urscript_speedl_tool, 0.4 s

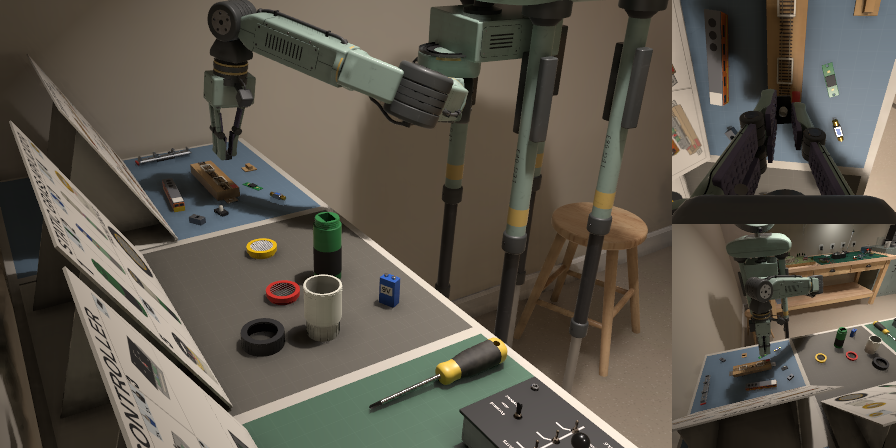R -217 450 1215, -14 99 3, 86 10 50, 14. Camera 1404, 0 45 89, 100 0 0

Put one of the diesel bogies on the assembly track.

speedl(in_tool([0.045, -0.007, 0.112, -0.22, 0.09, 0.01]), a=5)
rq_move(255)
